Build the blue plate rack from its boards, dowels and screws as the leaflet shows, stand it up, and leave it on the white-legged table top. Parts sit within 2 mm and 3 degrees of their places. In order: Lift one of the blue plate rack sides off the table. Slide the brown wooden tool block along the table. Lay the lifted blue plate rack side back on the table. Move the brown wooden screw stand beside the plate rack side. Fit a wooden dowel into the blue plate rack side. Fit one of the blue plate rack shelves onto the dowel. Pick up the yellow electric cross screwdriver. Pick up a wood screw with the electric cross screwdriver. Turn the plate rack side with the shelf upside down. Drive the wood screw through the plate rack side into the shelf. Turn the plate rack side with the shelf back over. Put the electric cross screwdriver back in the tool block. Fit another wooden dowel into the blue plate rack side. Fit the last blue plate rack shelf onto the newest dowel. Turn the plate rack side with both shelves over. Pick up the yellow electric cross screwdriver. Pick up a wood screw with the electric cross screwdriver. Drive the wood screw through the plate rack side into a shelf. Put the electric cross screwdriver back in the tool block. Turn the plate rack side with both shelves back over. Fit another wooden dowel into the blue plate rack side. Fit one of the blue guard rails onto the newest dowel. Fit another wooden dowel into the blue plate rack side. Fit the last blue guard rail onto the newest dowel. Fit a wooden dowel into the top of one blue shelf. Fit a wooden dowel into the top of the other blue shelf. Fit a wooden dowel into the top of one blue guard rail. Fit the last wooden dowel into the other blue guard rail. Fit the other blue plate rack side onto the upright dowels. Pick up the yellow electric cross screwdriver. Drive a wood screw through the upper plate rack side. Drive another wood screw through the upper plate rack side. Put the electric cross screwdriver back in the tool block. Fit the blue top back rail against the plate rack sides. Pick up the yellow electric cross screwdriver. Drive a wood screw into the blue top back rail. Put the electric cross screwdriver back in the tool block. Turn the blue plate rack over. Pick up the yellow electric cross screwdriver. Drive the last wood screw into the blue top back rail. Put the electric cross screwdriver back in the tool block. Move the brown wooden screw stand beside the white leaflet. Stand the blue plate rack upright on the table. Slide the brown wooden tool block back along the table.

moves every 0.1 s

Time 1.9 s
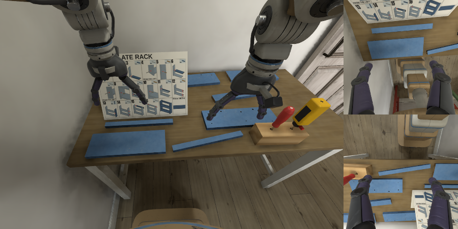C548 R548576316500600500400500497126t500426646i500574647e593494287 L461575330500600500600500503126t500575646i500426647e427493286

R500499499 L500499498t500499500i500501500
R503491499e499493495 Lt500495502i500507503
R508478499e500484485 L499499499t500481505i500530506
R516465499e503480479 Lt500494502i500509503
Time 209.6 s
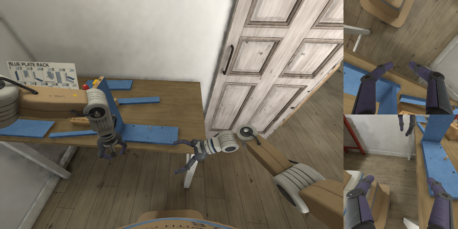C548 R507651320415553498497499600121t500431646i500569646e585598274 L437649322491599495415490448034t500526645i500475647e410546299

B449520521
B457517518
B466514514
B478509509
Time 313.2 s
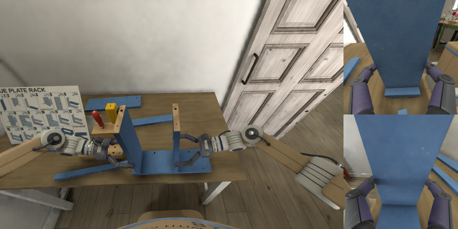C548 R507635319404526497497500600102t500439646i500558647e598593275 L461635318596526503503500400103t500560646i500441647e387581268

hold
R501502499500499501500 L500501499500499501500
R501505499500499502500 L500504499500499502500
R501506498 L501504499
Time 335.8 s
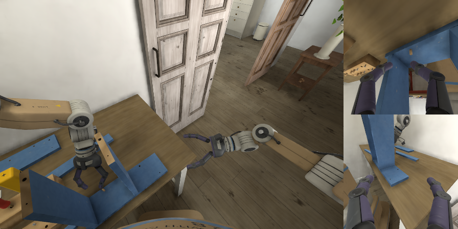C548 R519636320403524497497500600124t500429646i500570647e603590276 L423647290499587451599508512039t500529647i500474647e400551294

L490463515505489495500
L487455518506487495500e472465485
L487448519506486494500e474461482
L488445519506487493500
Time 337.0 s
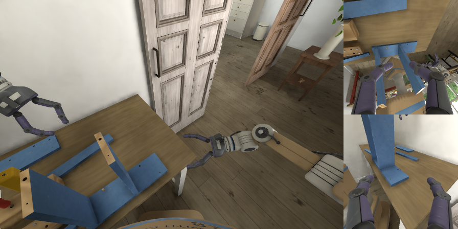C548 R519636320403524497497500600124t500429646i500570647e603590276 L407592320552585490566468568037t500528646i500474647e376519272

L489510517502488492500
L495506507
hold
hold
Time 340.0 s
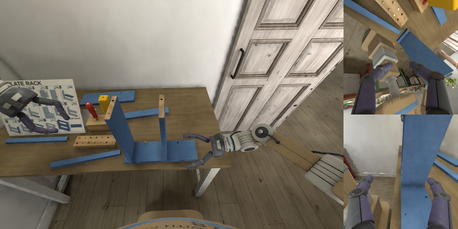C548 R519636320403524497497500600124t500429646i500570647e603590276 L405594324557582495559464573037t500528646i500474647e375523273

hold
hold
L501500498500499500500
L499512498497494502500
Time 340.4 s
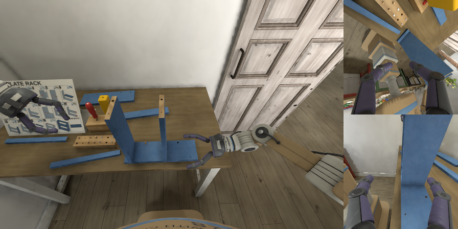C548 R519636320403524497497500600124t500429646i500570647e603590276 L405595324557582495558464573037t500528646i500474647e374523272

L496526498494489504500
L493538498492483506500
L492545498491479507500
L492547498492478507500
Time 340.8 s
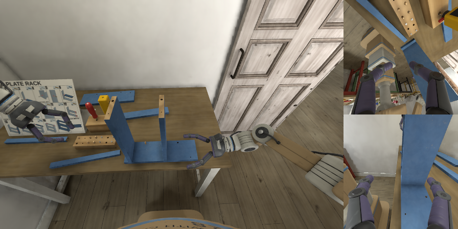C548 R519636320403524497497500600124t500429646i500570647e603590276 L402610324551586497542478588037t500528646i500474647e373531272

L491548498492478507500
L491548498492477507500
L492547499493477507500
L492548499494476507500
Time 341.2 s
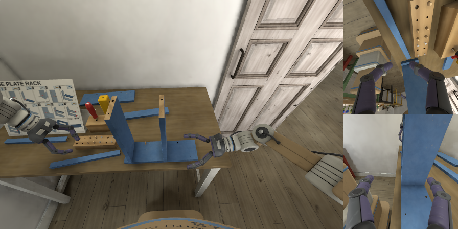C548 R519636320403524497497500600124t500429646i500570647e603590276 L398632324543590502512492599037t500528646i500474647e372542272

L491548499494477507500
L492541499496480506500
L495532498497484504500
L497517498499490502500
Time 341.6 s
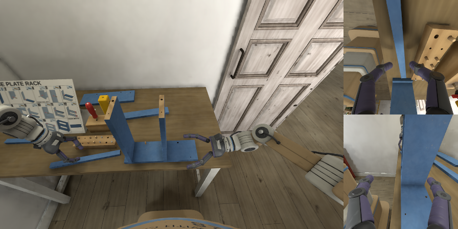C548 R519636320403524497497500600124t500429646i500570647e603590276 L395651324535594506483500598037t500528646i500474647e375552273

hold
hold
L501498499500500501500
hold
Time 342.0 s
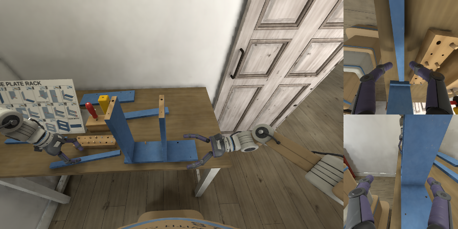C548 R519636320403524497497500600124t500429646i500570647e603590276 L394652324534594507479500598037t500528646i500474647e374553273

L502500499
L505509499
L507519499
L506520499
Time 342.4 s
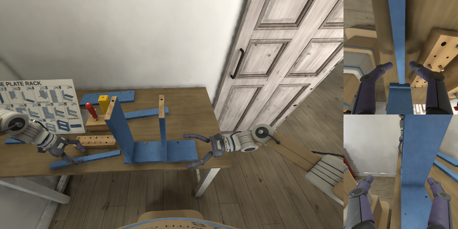C548 R519636320403524497497500600124t500429646i500570647e603590276 L396657324534594507479500598037t500528646i500474647e376556274

L504516499
L502514499
L502512498
L501506499
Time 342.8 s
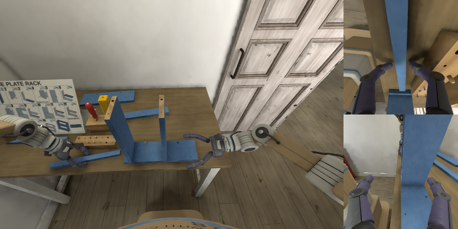C548 R519636320403524497497500600124t500429646i500570647e603590276 L396664324534594507479500598037t500528646i500474647e380560276

hold
hold
Lt500495500i500505500
hold
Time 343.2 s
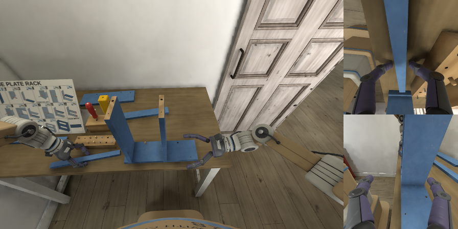C548 R519636320403524497497500600124t500429646i500570647e603590276 L396664324533594507479500598033t500525646i500475647e380561276

Lt500494500i500505500
Lt500494500i500505500
Lt500494500i500505500
Lt500494500i500505500
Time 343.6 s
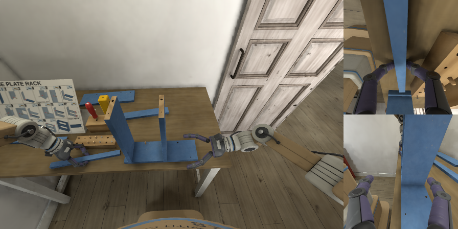C548 R519636320403524497497500600124t500429646i500570647e603590276 L396664324533594507479500598022t500519647i500480647e380561276

Lt500498499i500501499
Lt500485494i500522491
Lt500472485i500540477
L501499498t500468481i500545471
Lt500469483i500543473
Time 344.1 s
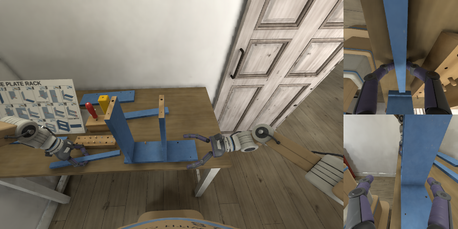C548 R519636320403524497497500600124t500429646i500570647e603590276 L396664324533594507479500598018t500517645i500482646e380561276

Lt500475488i500536480
Lt500482492i500528487
Lt500484493i500525489
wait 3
L500498499
L500498498
hold
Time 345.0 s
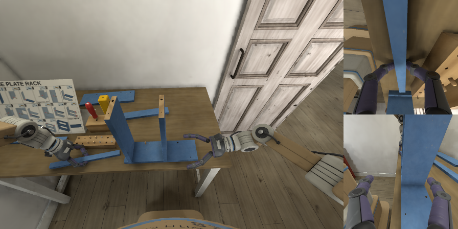C548 R519636320403524497497500600124t500429646i500570647e603590276 L396664324533594507479500598019t500517645i500482646e380561276

hold
hold
L500491499
L501484499
L501481499
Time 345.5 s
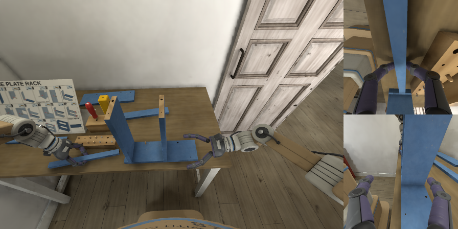C548 R519636320403524497497500600124t500429646i500570647e603590276 L396662324533594507479500598019t500517645i500482646e378559275

L499480498499499500500t500481492i500528487
L491476492497495501500t500477490i500533483
L481470486495491501500t500474487i500537478
L472463481493487502500t500471484i500541474
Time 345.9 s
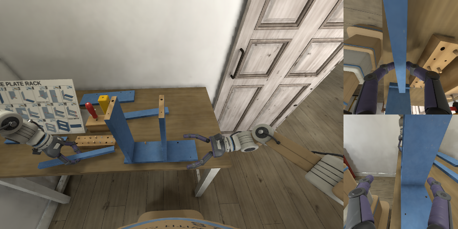C548 R519636320403524497497500600124t500429646i500570647e603590276 L391652321531595506472503596018t500517645i500482646e373552270

L468459479492485502500t500468481i500545469
L471462480492486502500t500465478i500548464e490476487
L477469483493489502500e494482492
L487482490496494501500t500466479
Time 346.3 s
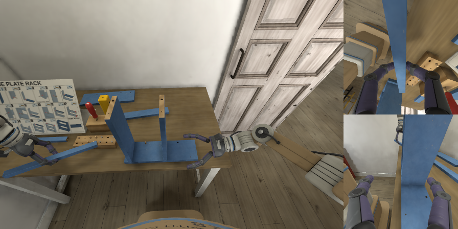C548 R519636320403524497497500600124t500429646i500570647e603590276 L379637313527596502453511588018t500516645i500482646e367543263

hold
L501497498
hold
L501498499
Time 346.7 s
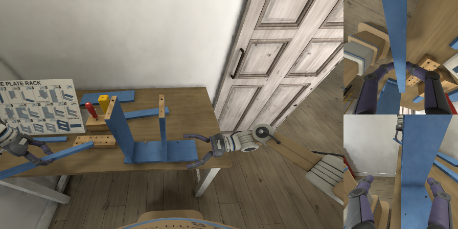C548 R519635320403524497497500600124t500429646i500570647e603590276 L378635312527596501452513587018t500516645i500482646e367542262

hold
B499499501
B495493501
B488482500
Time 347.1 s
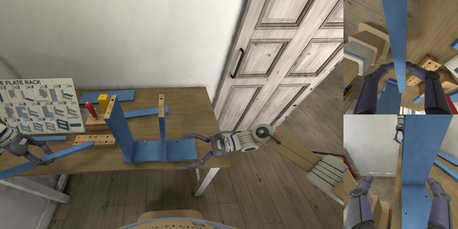C548 R520635320403524497497500600124t500429646i500570647e604590276 L378636312528596501452513587018t500516645i500482646e367542262

B481471501
B476463501
B473460501
B473460501
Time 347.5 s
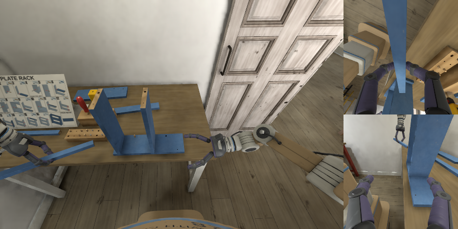C548 R519635320403524497497500600124t500429646i500570647e601590277 L378634312527596501452512587018t500516645i500482646e364542264

B478467501
B484476501
hold
hold
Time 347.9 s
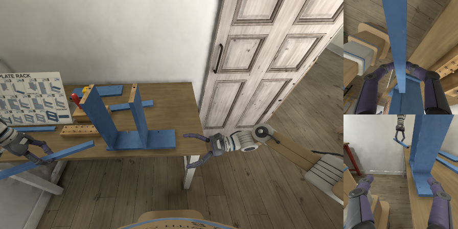C548 R518635321403524497497500600124t500429646i500570647e601590277 L377635313527596501452512587018t500516645i500482646e365542264

hold
hold
hold
hold
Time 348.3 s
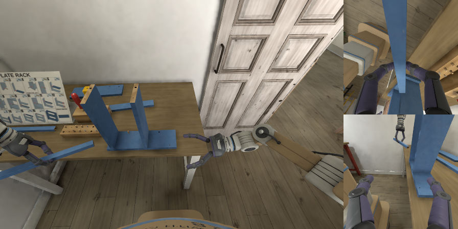C548 R519635320403524497497500600124t500429646i500570647e603590276 L378635312527596501452513587018t500516645i500482646e367542263

hold
hold
hold
hold
hold
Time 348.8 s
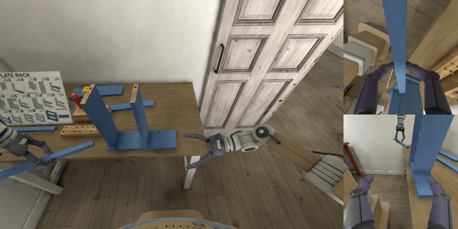C548 R519635320403524497497500600124t500429646i500570647e603590276 L378635312528596501452513587018t500516645i500482646e367542263

R501494499e497496502 L501493499e501500502
R501487499e494490502 L501486499e501496501
R501479498e494484501 L501479499e501491501
R501474498e495481500 L501473499e501487501
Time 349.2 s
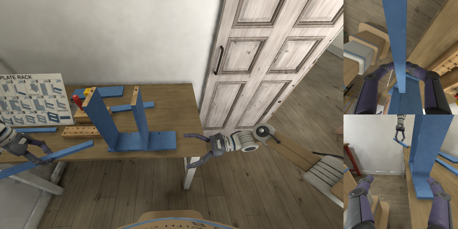C548 R519635320403524497497500600124t500429646i500570647e602590275 L378635312527596501452512587018t500516645i500482646e367543262

R501472499e496480500 L501472498e501485501
R501476499e495480502 L502476498e502486502
R501478498e495481502 L502478499e503487503
R500481498e494481503 L502481499e503488504
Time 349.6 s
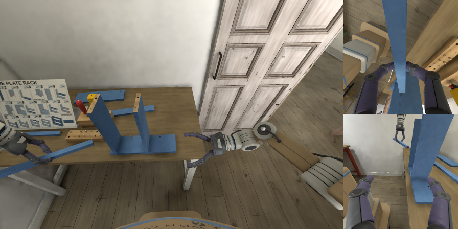C548 R519634320403524497497500600124t500429646i500570647e601591275 L378633312528596501452512587018t500516645i500482646e367546262

R500488499e492483505 L501487499e503492504
Re494491505 Le503499503
hold
hold
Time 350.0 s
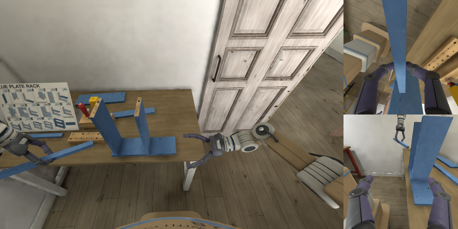C548 R519636320403524497497500600124t500429646i500570647e599592276 L378635313528596501452513587018t500516645i500482646e367550262

hold
hold
L495490510503497505500
L488482524506493509500e502487506
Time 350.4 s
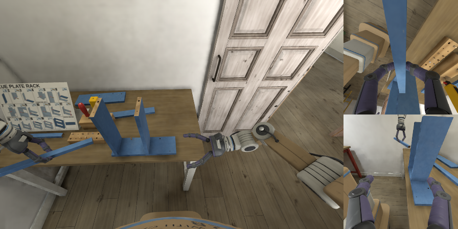C548 R519635320403524497497500600124t500429646i500570647e600592276 L377634314525597503450510586018t500516645i500482646e367549262

L483473534509489512500e502482508
Re498499502 L481468539510487513500e504484510
L481465541512486513500
L483462540513486513500
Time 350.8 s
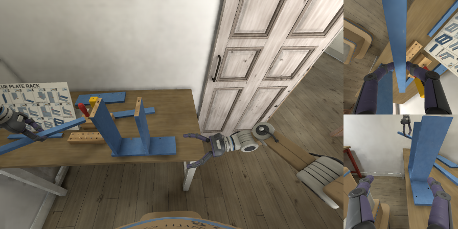C548 R519636320403524497497500600124t500429646i500570647e599592276 L368622331505598520436488576018t500516645i500482646e368542265

L485458539514485511500
R501498498 L487456537515484509500
L489454536516484508500
L491452535517484506500
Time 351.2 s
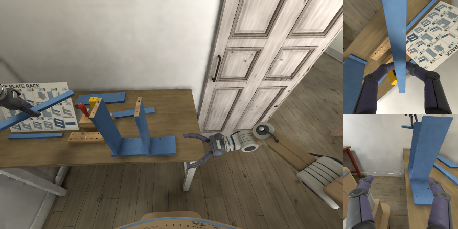C548 R519635320403524497497500600124t500429646i500570647e599592276 L360601351483589542423462550018t500516645i500482646e369538268

L494450534518484504500
L498449532519484503500
L501449530520484501500
L504449528520484499500
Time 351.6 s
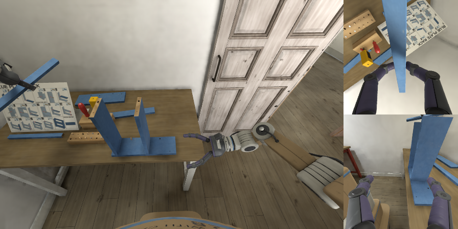C548 R519635320403524497497500600124t500429646i500570647e599592276 L358579366469574559415451518018t500516645i500482646e371534270

L508448528521484496500t500467480i500549463
L511449526522485494500
L516448526524486491500
L522449525525487489500
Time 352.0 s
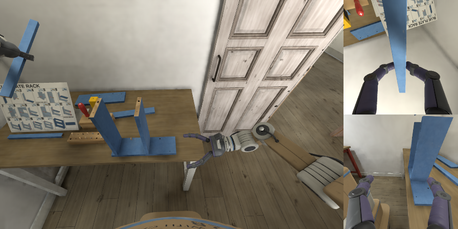C548 R519635320403524497497500600124t500429646i500570647e599592275 L363557378462556573410461483018t500516645i500482646e375531274

L528453524526488485500
L535457524526489481500
L540465523525491477500
L546471523525493473500
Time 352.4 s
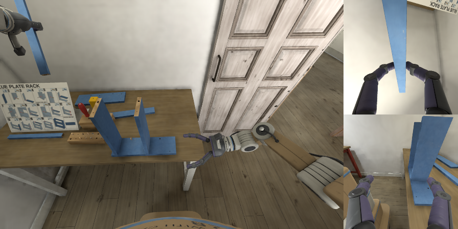C548 R519635320403524497497500600124t500429646i500570647e599592275 L378540389464538585408502460018t500516645i500482646e380531280

L550482521522495470500
L554490519520497466500
L555500517517499465500e516516515
L556509515514500463500
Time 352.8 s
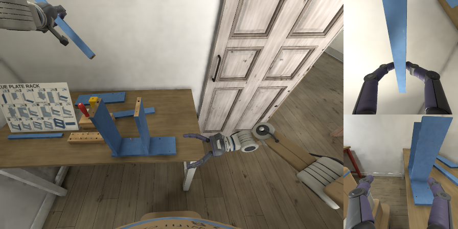C548 R519636320403524497497500600124t500429646i500570647e599592275 L399538398475530592422551463018t500516645i500482646e387537287

L554517511511500463500
L553524508509500461500
L550529505506501460500
L547534502504501461500
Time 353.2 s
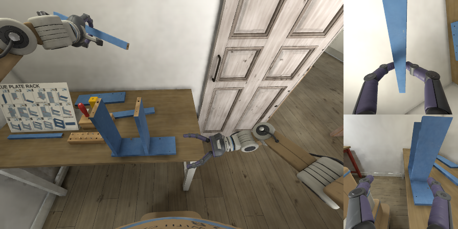C548 R519636320403524497497500600124t500429646i500570647e599592275 L422548402491528596465589471018t500516645i500482646e394550291

L542538499502500461500e516534501
L540542496500499460500
L535545492499497460500
L530549488498496460500
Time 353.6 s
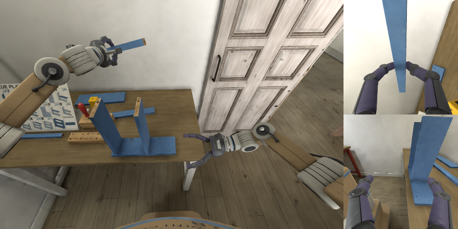C548 R519635320403524497497500600124t500429646i500570647e599592275 L441569401507529596529591470018t500516645i500482646e400566289

R500498498 L524552484497494460500
L518553480496493462500e513541479
L511552476497492465500e511538475
L506551473497490468500e512537471
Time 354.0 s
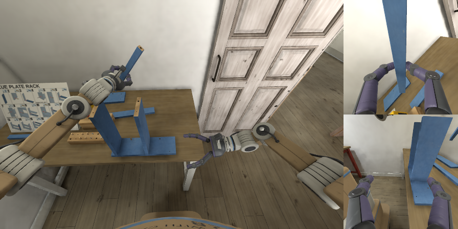C548 R519636320403524497497500600124t500429646i500570647e599592275 L448592392513528595576559472018t500516645i500482646e405585280

L501552470496489470500e512535468
L498550467496488473500e511532466
L494546464497487477500e509528465
L491544461497487480500
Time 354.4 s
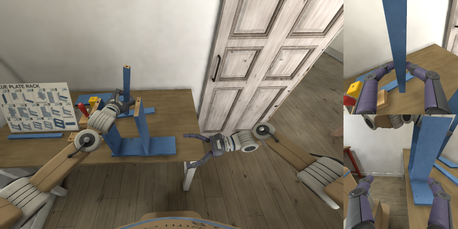C548 R519635320403524497497500600124t500429646i500570647e599592275 L446614378507530595596523485018t500516645i500482646e409599265

L490542458497488483500
L490538457498488485500
L490530462498489489500
L492522469498491493500
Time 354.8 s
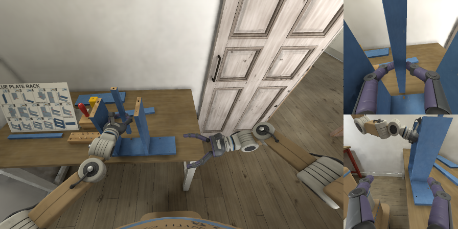C548 R519635320403524497497500600124t500429646i500570647e599592276 L441630362498534594600502501018t500516645i500482646e412607248

L496511482499495496500
L499503494
hold
hold
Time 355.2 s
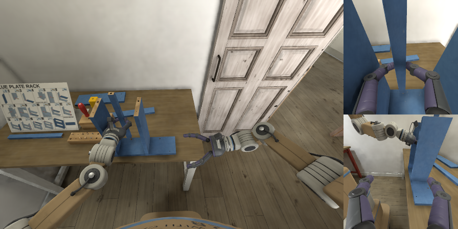C548 R519635320403524497497500600124t500429646i500570647e599592276 L441632359496534594600500504018t500516645i500482646e413608244

L501501499
L502504500501501501500e500499504
L503505500e501499505
L503504500501500501500
